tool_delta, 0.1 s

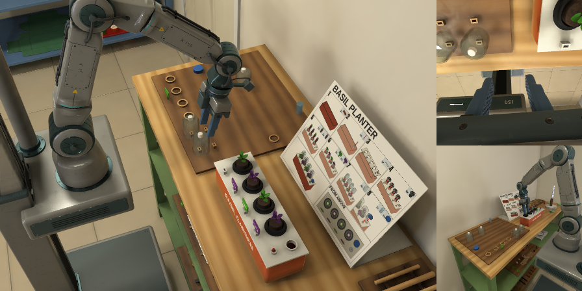R -45 992 1011, -24 96 -10, 38 0 -92, 44. Base. Camera 1174, -1 73 69, 100 1 0

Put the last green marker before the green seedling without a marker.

R498443504499500498503 B500500500
